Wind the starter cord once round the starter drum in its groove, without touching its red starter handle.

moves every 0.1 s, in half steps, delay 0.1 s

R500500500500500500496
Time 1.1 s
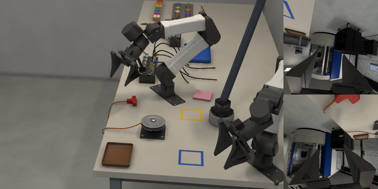C530 R476736683445562444580519443075 L563734549417551476528500404075

R500500502499504496500 L491498506503502497500
R499502502500508492491 L478496518509506494494
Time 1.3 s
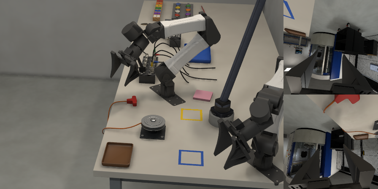C530 R476736683445562444580519443071 L563734549417551476528500404075

R498504507500518484500 L453492535515512488500
R496504509500528475493 L429484553522516482496
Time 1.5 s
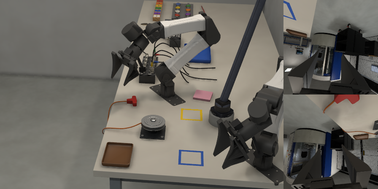C530 R476738683446563444580516442064 L560735552417553481523502403069

R493502512501536471500 L412476566525518475500
R493504514502542467492 L402478579525516469496
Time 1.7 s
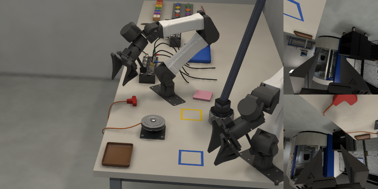C530 R476738684447567448577512437057 L553734557419558492514507401065

R496512516502546467500 L402482587524512463500
R499518519504550466492 L406488592519510462497
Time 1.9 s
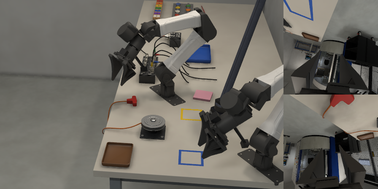C530 R475739684448571453572506431049 L545732564424564502507512401061

R501522518504552466500 L415490596513506462500
R499524519504554468492 L421494601509506461496
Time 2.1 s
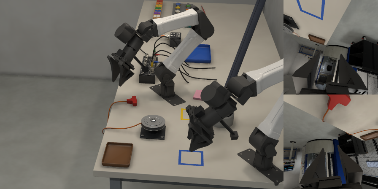C530 R475741685449576459564502424041 L537731572430570509502515401058

R496528517505554470500 L426496608503508462500
R494530518507554471500 L434498612498508461500
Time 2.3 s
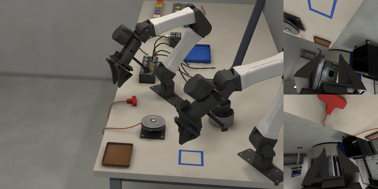C530 R475743686451580465555498417033 L530730581436576514498516401054

R494536518508556473500 L441500616493508465500
R492540517509556477500 L448502621489510466500
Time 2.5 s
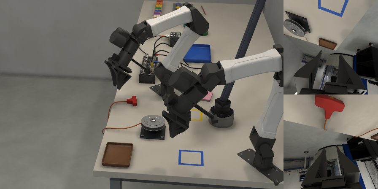C530 R475747688454585473546496411033 L524730591443580517494516401054

R492538517510552481500 L461504613488508468500
R491534513509548485500 L475506597487506472500
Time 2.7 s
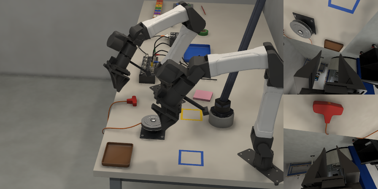C530 R475750689457588480535496406033 L519729601449584517490514402054

R488530511506540492500 L490506573486504477500
R487522507505532497500 L500506549487502483500
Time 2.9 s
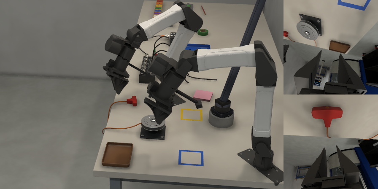C530 R475753690459590486526497403033 L516729608453587517487512402054

R487516505502524500500 L506506530
R490512502 L504504516491498490500
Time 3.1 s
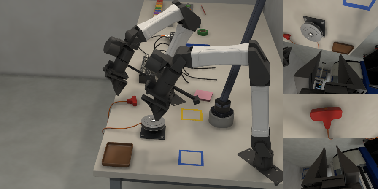C530 R474754690459591489520497402033 L516730612456588516486511402054

R494510501502512500500 L502504508
hold
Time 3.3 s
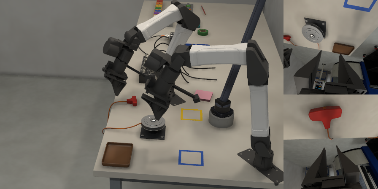C530 R474754690459591491517497402033 L517730612458589514487509401054

hold
hold
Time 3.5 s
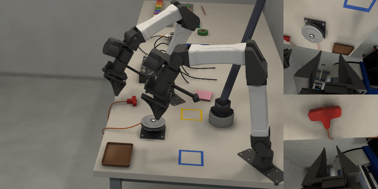C530 R474754690459591491516498401033 L517730612458590514487509401054

R496508499
R493526496505502503500
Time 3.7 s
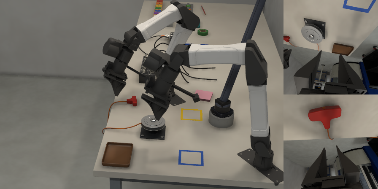C530 R474754691459591492516498401033 L517730612458590513487509401054

R488546493507502502500
R488562495509502502500
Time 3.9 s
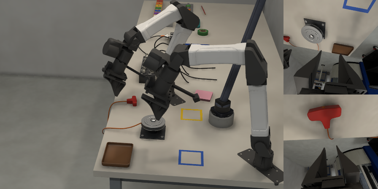C530 R473756690459591492516499401033 L517730612458590513487509401054

R489570499
R488562501
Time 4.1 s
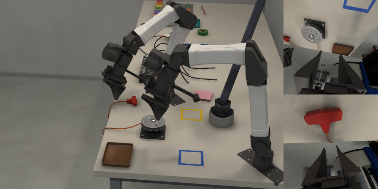C530 R474761690461592495516501401033 L517730612458590513487509401054

R485550498 L498500507
R486532495 L495494520499504502500
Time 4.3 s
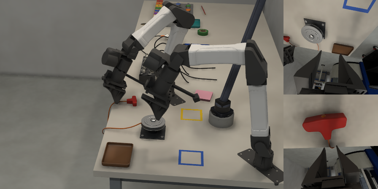C530 R474765690461592496516502401033 L517730612458590513487509401054

R486522495498502507467 L491484539496512507500
L486472566493524512500
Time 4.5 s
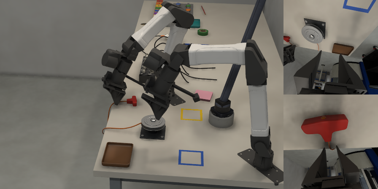C530 R473765690461592495516501401019 L517729614458590514486508401054

R488518501 L481462585490536519500
R492506502 L477456595488544524500
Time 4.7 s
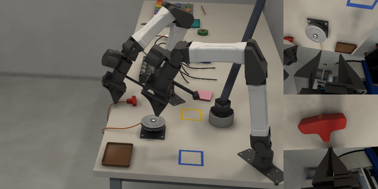C530 R473765690460591495516501401002 L516727620455588516479507402054

R492488502501502504500 L477458595486546526500
R491458504 L473462589484548527500
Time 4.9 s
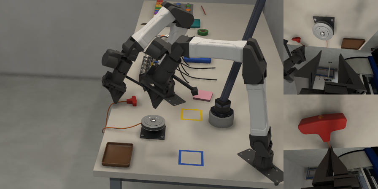C530 R473765690460591495516501401002 L515723627452586519467503405054

R488424509503504503500 L468468587485548529500
R485384520 L464472586485548531500
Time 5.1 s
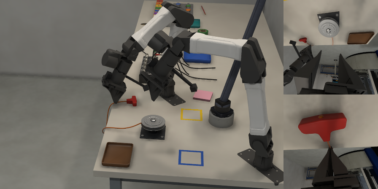C530 R473763690460592495515501401002 L514720634450583523457498410054

R480354534505506505500 L460474587485550531500
R484346552506508500500 L457476589486550533500
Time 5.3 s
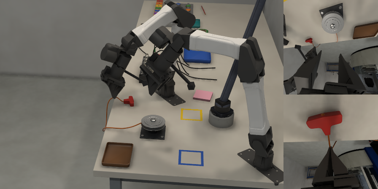C530 R469753690456590495513501401002 L513719640448581526447493415054

R495350569511506493500 L454480594486550535500
R502366588514506488500 L451488597486552535500
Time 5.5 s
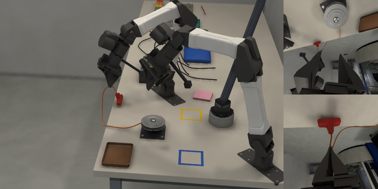C530 R466740694453588497510502400002 L511717646445578530439487422054

R506382606513506484500 L446498603486552535500
R507410622514504482500 L435514610486552535500
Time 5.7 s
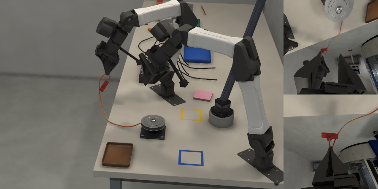C530 R464729701452588501505504400002 L508717653444576534431481430054

R505438633513504478500 L424530614488550534500
R506464629511500479500 L416554614489542530500
